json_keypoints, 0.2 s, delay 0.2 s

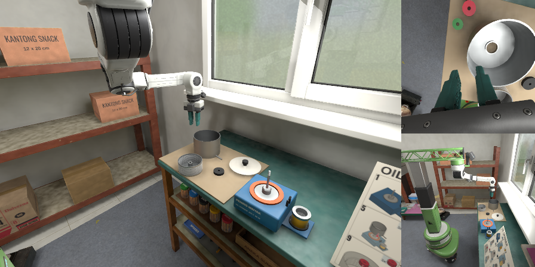R 770 219 171, 0 0 -100, 31 -95 0, 27. Base. Camera 91 -445 562, 66 61 -43, 67 -74 -2
{"arm": {"points": [770.2, 218.9, 291.2, 762.9, 241.1, 171.1, 777.5, 196.2, 171.3]}, "base": [0.0, 0.0, 0.000]}

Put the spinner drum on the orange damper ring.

{"arm": {"points": [768.7, 218.4, 233.0, 761.6, 240.6, 112.9, 776.2, 195.7, 113.0]}}
